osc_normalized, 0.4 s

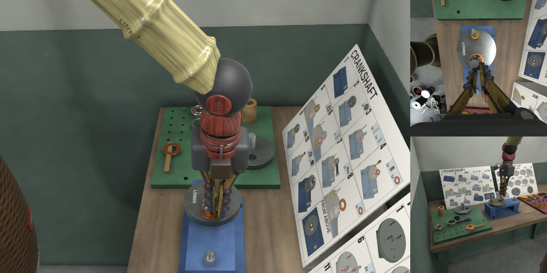R 577 -205 134, -2 11 -99, 96 -29 -5, 5. Camera 418 -713 743, 21 74 -64, 95 -31 -4

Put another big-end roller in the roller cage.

[0.004, 0.002, -0.024, 0.000, 0.000, 0.000, 1.00]
